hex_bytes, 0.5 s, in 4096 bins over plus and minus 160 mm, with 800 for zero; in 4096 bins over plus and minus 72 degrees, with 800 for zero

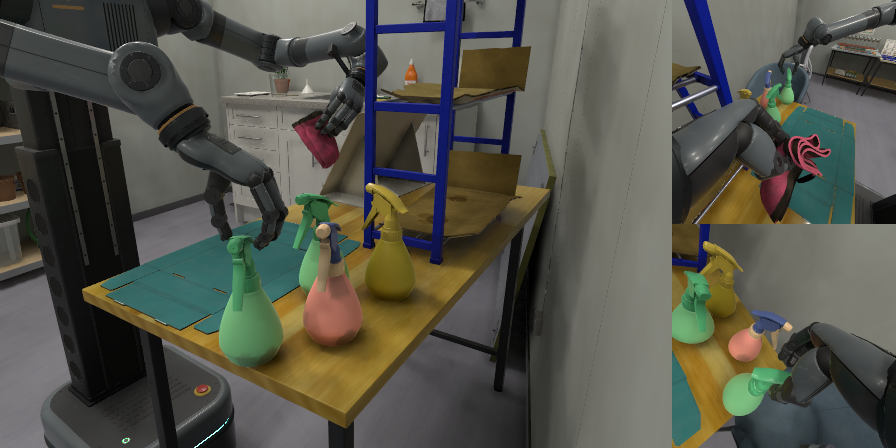R -121 217 586, 0 100 0, 99 0 -16, 40, tips 17 19 123, 26 75 124, 6 75 125, -15 75 121. L -33 151 1091, -63 76 -11, -18 -1 98, 7, tips 13 -26 124, 24 -48 124, 6 -50 126, -12 -46 120. Base. Camera 413, 0 34 94, 100 1 0

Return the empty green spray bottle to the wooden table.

7FB8016C98087FA801968800800800800800800800800800800800800800800800800800800FFF800800800800800800800800800800800800800800800
